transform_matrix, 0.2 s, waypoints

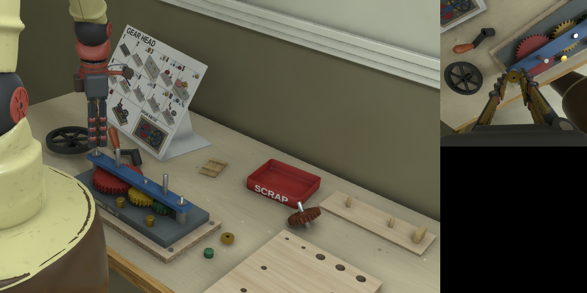R 482 215 147, 0 0 -100, -60 -80 0, 30. Base. Camera -412 -665 823, 76 44 -48, 54 -84 8
matrix: 0.798 -0.603 -0.003 0.482 -0.603 -0.798 -0.003 0.215 0.000 0.004 -1.000 0.147; gripper: 0.030
base: 0.000 0.000 0.000

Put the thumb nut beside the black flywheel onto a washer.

matrix: 0.798 -0.603 -0.002 0.482 -0.603 -0.798 -0.003 0.215 0.000 0.004 -1.000 0.137; gripper: 0.022
base: 0.000 0.000 0.001
